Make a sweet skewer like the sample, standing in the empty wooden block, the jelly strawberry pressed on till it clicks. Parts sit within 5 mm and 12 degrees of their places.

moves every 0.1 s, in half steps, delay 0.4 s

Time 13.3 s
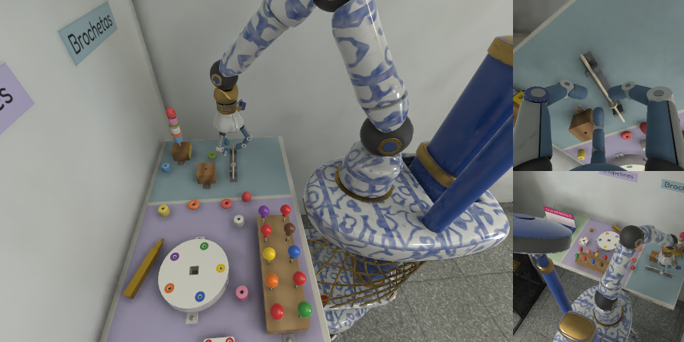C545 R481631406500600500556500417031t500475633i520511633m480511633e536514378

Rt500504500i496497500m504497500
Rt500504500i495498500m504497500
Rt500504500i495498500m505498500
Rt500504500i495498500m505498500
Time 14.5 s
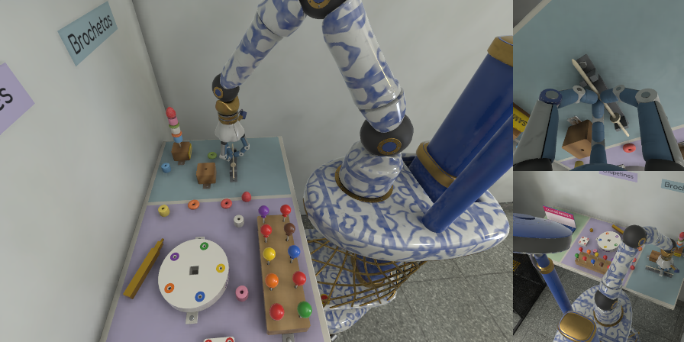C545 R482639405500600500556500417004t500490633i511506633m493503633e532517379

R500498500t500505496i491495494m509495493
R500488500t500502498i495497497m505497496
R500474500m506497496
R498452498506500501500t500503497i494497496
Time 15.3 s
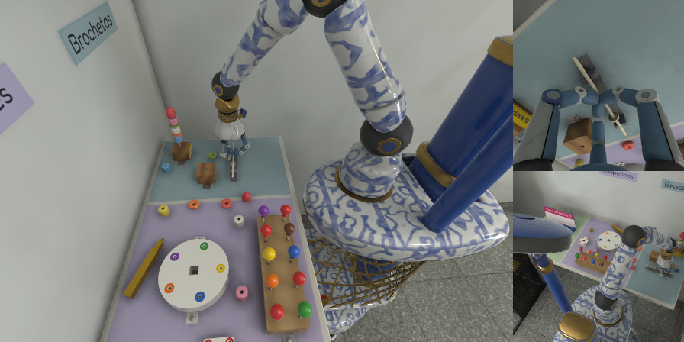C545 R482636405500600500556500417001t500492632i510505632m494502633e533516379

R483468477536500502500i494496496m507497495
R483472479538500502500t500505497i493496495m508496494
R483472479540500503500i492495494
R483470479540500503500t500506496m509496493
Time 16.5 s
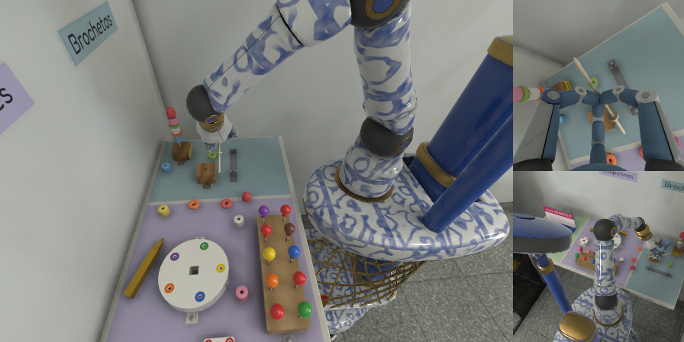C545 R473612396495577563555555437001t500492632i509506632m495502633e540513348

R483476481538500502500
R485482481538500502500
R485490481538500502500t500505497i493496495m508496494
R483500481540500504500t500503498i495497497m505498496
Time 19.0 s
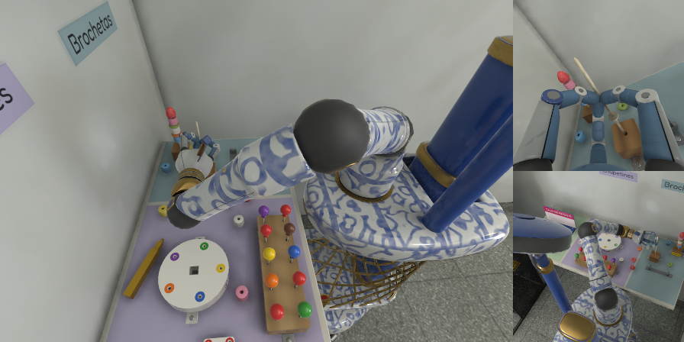C545 R462606385493506600554584499001t500492632i509506632m494502633e526548313

R500518502t500504497
hold
R502500500
hold
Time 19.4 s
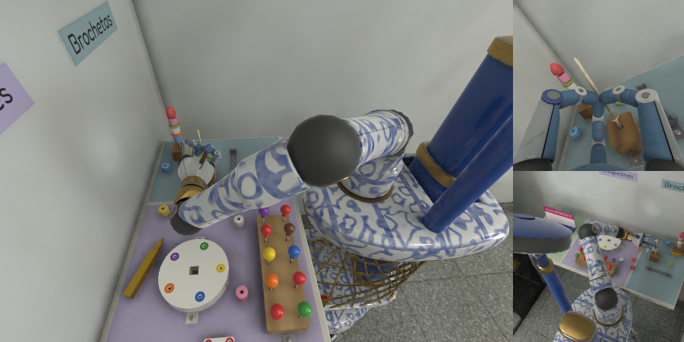C545 R462613385493506600553585499001t500492632i509506632m494502633e524553312

hold
R500500500t500499499i498499497m501500497
Rt500489502i506503499m491506499
R500502500t500484502i512507500m484510500
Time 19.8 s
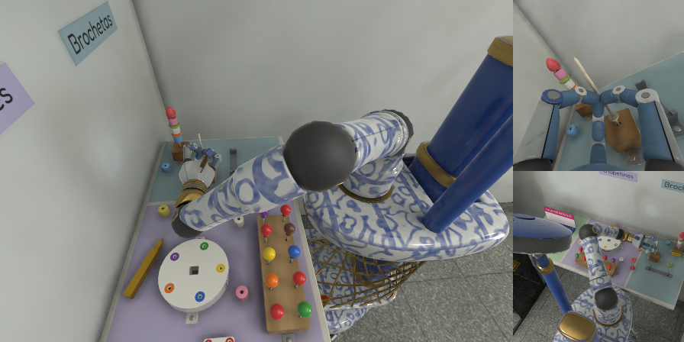C545 R462615385493506600554584499001t500492632i509506632m495502633e524555312

R500500498t500485502i513507502m485510501
R500498490t500492500i508504501m490506501
R502492478t500497499
R504476466
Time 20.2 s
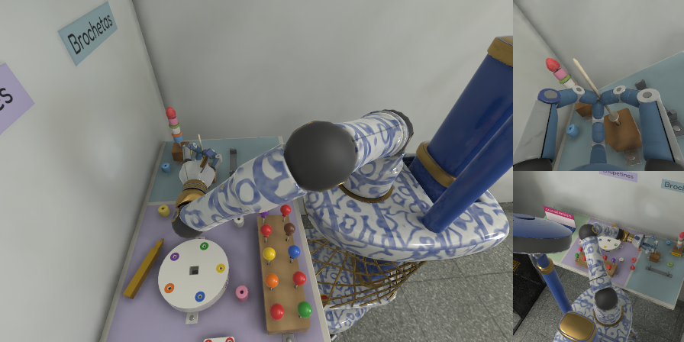C545 R462616385493506600554584499010t500486633i512507631m491505632e524555312

R504462462
R503462470
R501472484
R499484494
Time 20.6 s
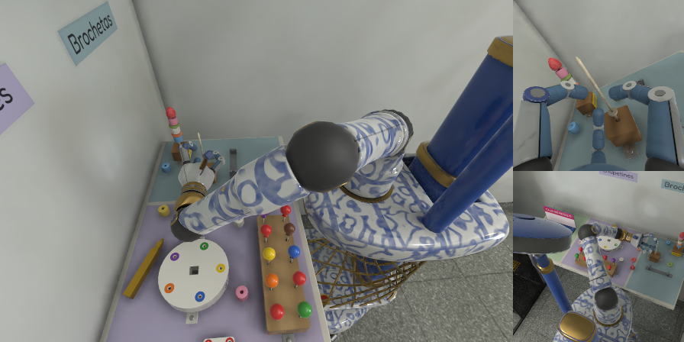C545 R462615382493506600554584499034t500475633i522512632m478513633e524554311

R500494498
hold
hold
Ri501501501
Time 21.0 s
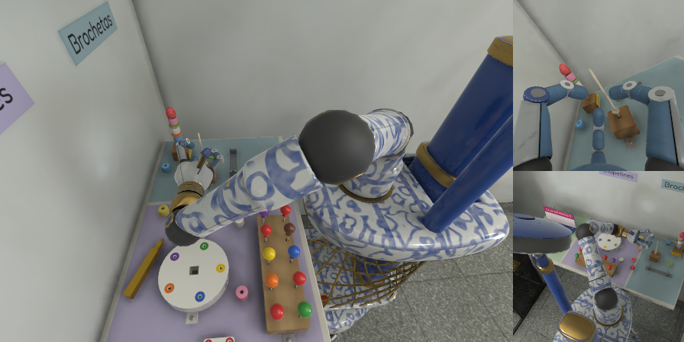C545 R462608377493506600553584499035t500474633i522512632m478513633e528550311

Rt500494505i506504506m494503505
Rt500478513i521512514m479512514
Rt500457515i533519515m467519515
Rt500457508i538522508m462522508
Rt500466500
Ri517510497m483510497
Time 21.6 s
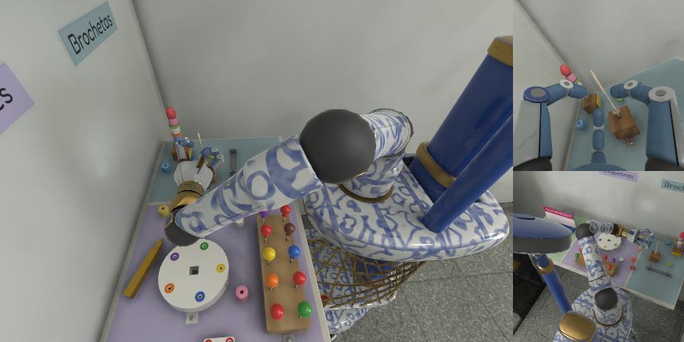C545 R462607377493506600553584499043t500471636i525515636m475515636e528549311

Rm492505498
hold
R500498498t500505500i498499500m503499500
R500496488t500512500i492495500m509495500
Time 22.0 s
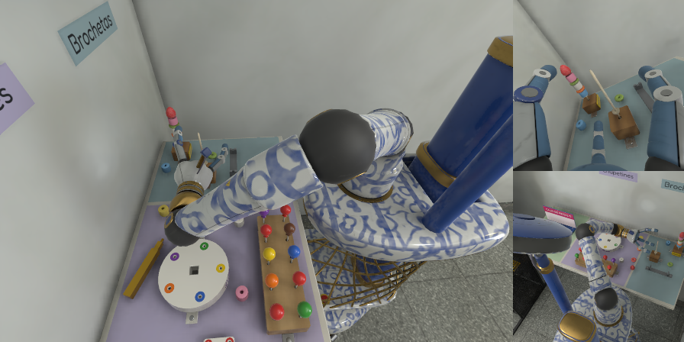C545 R462607377493506600553584499136t500422648i565537648m435537648e528549311

R500492476498500502500t500513500i490494500m510494500
R501490468492500509500t500510500i491494500m509494500
R499488467487502516500t500506500i490495500m510494500
R499490471482502521500t500504500i490495500m510494500
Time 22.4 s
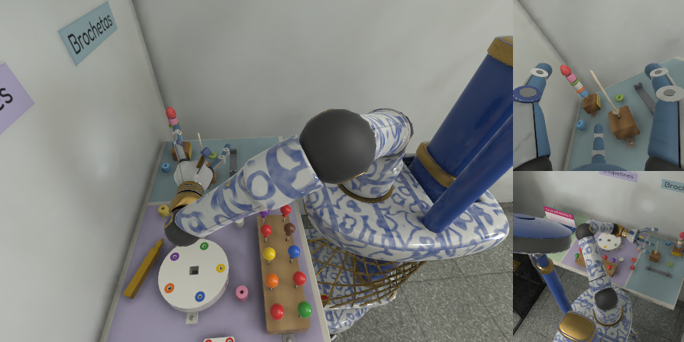C545 R462607376493506600554584499142t500421647i568540647m432540647e528549311

R496490477480504523500t500504500i490495500m510494500
R495490481478504525500t500506500i490494500m510494500
R495492483477506527500t500507500i490494500m510494500
R494494485477506527500t500508500i490494500m510494500
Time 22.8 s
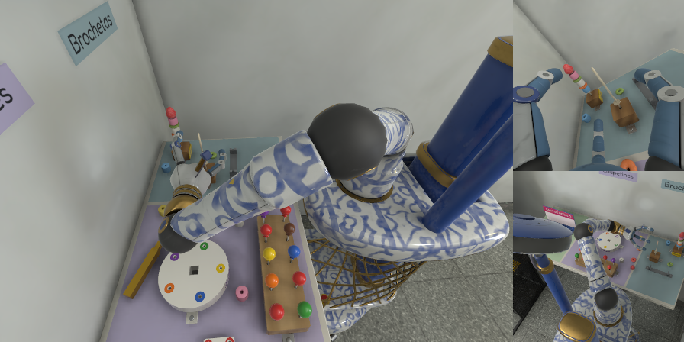C545 R462605370493512599547588493113t500434647i556532647m445532647e530547311

R492494489478508525500t500509500i490494500m510494500
R489494492478508525500t500509500i490494500m510494500
R489494494478508525500t500509500i490494500m510494500
R491496494478510525500t500509500i495497500m505497500
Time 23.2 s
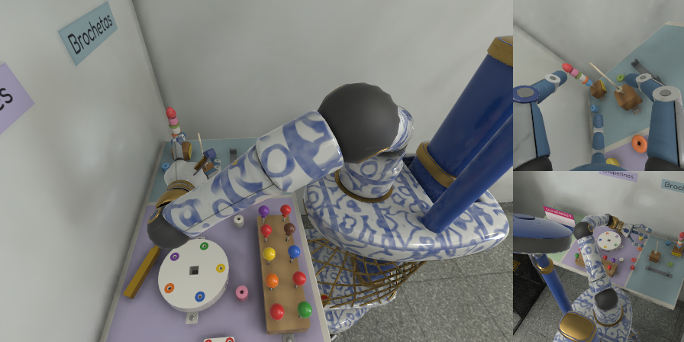C545 R461604366493526596529593477090t500442647i543525647m457525647e532542313

R488498498478512523500t500512500i495497500m504498500
R486498500478512523500t500513500
R486498502478512523500t500503499i494496499m506497499e500486512
R485500504478514523500t500502500i499499500m501499500
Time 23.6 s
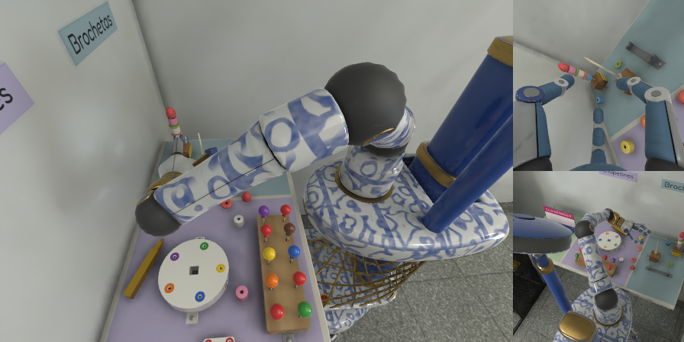C545 R459603363492540591510592461064t500453647i532519647m468518647e534537316

R485502506478514523500t500503500
R485502508478514521500t500504500i502501500
R485502508476516520500m499501500
R482504509476518520500
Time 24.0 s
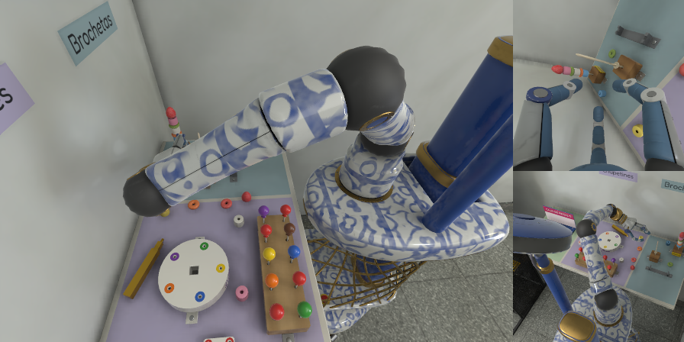C545 R456604363493553585491584447050t500463647i527516647m472516647e533534319

R480506511477518518500
R482506513479518519500
R481508515479518519500
R481508517477520517500
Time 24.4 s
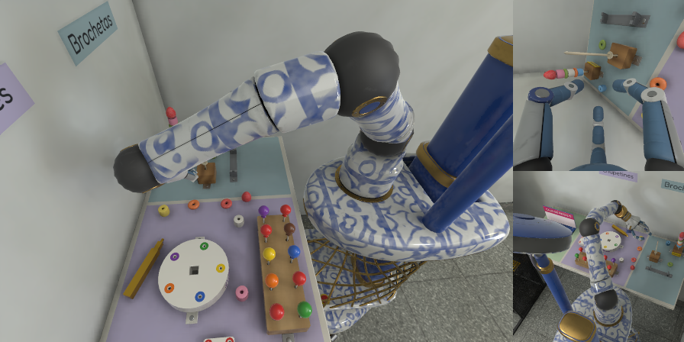C545 R453605364493565576471572436050t500467647i528516647m471516647e532531323

R479508517477520517500
R479510519477520517500
R479510519477522515500
R480512521477522515500
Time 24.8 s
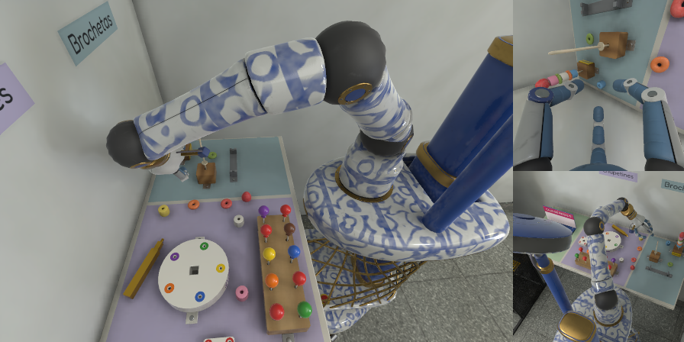C545 R449607367493575566453556431050t500467647i529516647m471517647e530530328

R478514521478522513500
R480512523478522513500
R480514525478524511500
R480514525478524511500
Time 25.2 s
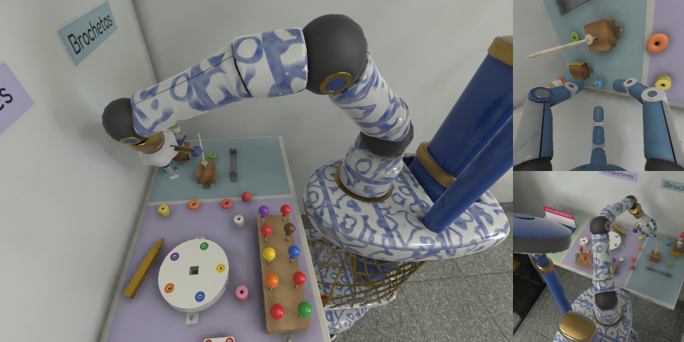C545 R444609370494584554437539433050t500467647i529516647m471517647e526529334

R480516523478524511500
R480516523478524509500
R480516525478526509500
R480516525479526507500
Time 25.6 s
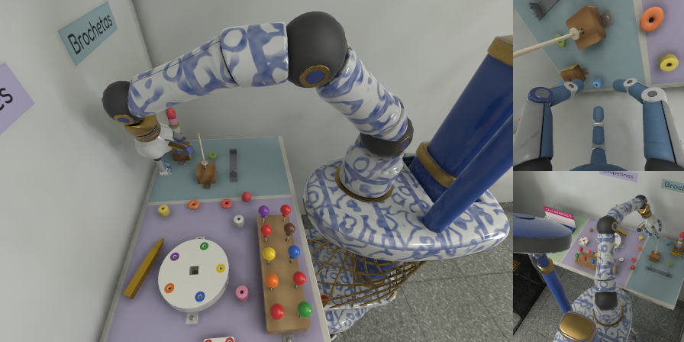C545 R440612375495591541423523440050t500467647i529516647m471517647e522530340

R479516527479526507500
R481518527479526505500
R482518525479526505500
R484518526477526504500
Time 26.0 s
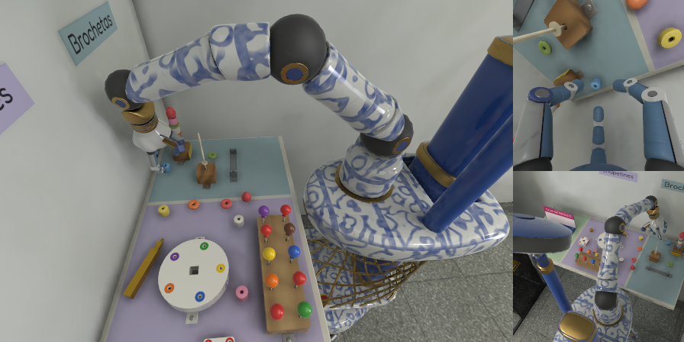C545 R436616379495596527412509453050t500467647i529516647m471517647e517532348

R484518526477526502500
R483520528482524501500
R484522526484520501500
R486520524490514500500
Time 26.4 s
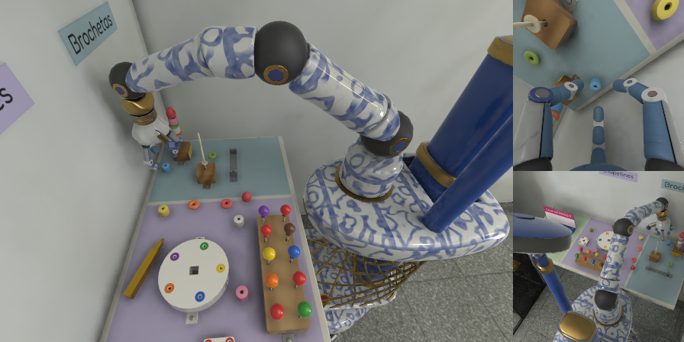C545 R432620384496599513404500471050t500467647i529516647m471517647e511537356

R488516522
R492510513498502500500
hold
hold
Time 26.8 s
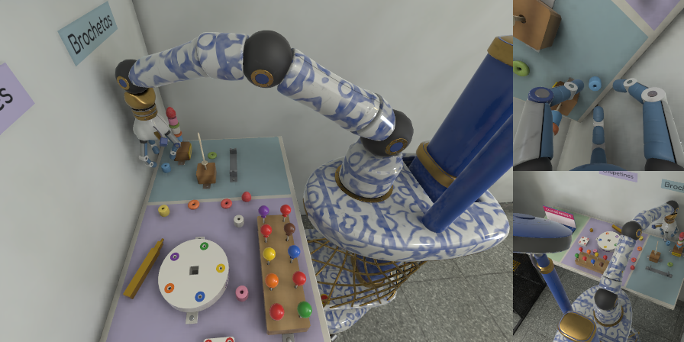C545 R428625390497600501401497487050t500467647i529516647m471517647e507542365

hold
R502510502t500506500i496498500m505497500
R501522504
R501538506t500506500i496498500
